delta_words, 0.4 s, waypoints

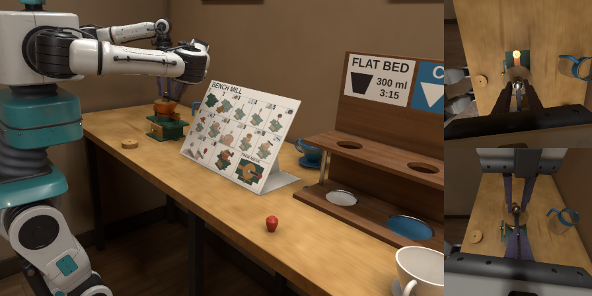R -168 300 1409, -35 74 58, 86 2 50, 4. L -225 304 1479, 1 100 0, 71 0 70, 32. Base. Camera 492, 1 34 94, 100 -3 0

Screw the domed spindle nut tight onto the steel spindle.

R right 0 close 4 L right 0 ccw 16 close 30
